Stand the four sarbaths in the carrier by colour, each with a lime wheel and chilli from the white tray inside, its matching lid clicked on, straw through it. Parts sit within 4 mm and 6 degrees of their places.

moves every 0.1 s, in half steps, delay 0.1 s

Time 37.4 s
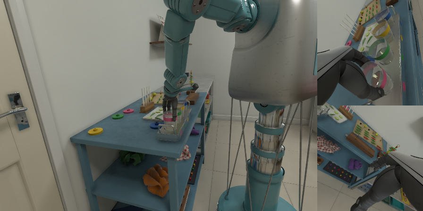C516 R661532559500600500414500551096t515488623i521606624m504606625e741456516 L507569438499600500531500405059t515491624i521417625m504416625e518466368

hold
L501502498
hold
Lt501490500i500506500m500503500
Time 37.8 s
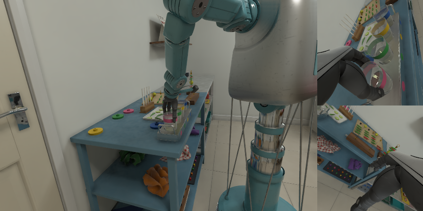C516 R661532559500600500414500551096t515488623i521606624m504606625e741456516 L507570438499600500531501405059t515491624i521417625m504416625e518468368

Lt500496500i500502500m500501500
Lt500501500i500499500m500499500
L501500498t500501500i500499500m500499500
L500496500t500502500i500498500m500498500
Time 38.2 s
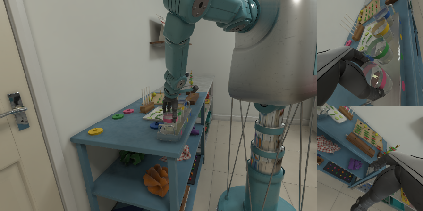C516 R661532559500600500414500551096t515488623i521606624m504606625e741456516 L507570438499600500531501405061t515492624i521416625m504415625e518468368

L500478500t500502500i500498500m500498500
L500456500t500505500i500495500m500496500
L500448500t500510500i500490500m500491500
L500450500i500491500m500491500
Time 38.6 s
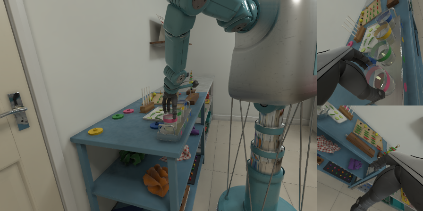C516 R661532559500600500414500551096t515488623i521606624m504606625e741456516 L507564438499600500531500405069t515495624i521412626m504411625e518463368

L500466500
hold
hold
Lt501499500
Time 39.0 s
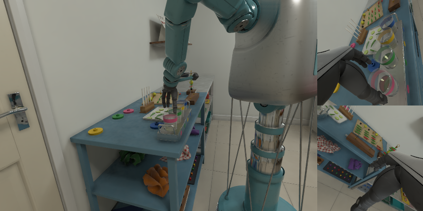C516 R661532559500600500414500551096t515488623i521606624m504606625e741456516 L507558438499600500531500405084t515504624i521404626m504404625e520456368

hold
Lt501500500i499498500m500503500
Lt500503500i498496500m500519494
Lt500507500i496493499m501543477
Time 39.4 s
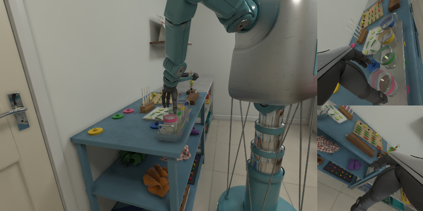C516 R661532559500600500414500551096t515488623i521606624m504606625e741456516 L507559438499600500531500405083t515503624i521402626m504409624e520456368

Lt500508499i495493498m502546460
Lt500506499m502533460
Li498497499
Lm501504489
